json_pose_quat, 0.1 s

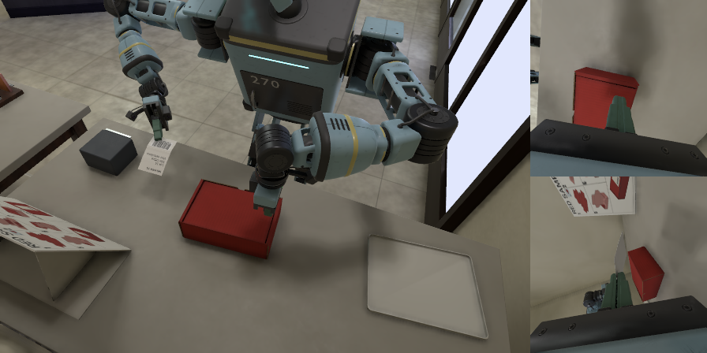R 380 -289 147, 82 56 -12, -15 0 -99, 0. L 521 101 162, -1 0 -100, 100 6 -1, 0. Base. Camera 937 205 778, -63 -18 -76, -32 95 4
{"right": {"position": [0.380, -0.289, 0.147], "rotation": [0.597, -0.647, 0.379, -0.285], "gripper": 0.000}, "left": {"position": [0.521, 0.101, 0.162], "rotation": [0.004, -0.685, -0.728, 0.003], "gripper": 0.000}, "base": [0.000, 0.000, 0.000]}

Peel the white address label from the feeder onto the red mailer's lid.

{"right": {"position": [0.396, -0.240, 0.148], "rotation": [0.600, -0.650, 0.373, -0.280]}}
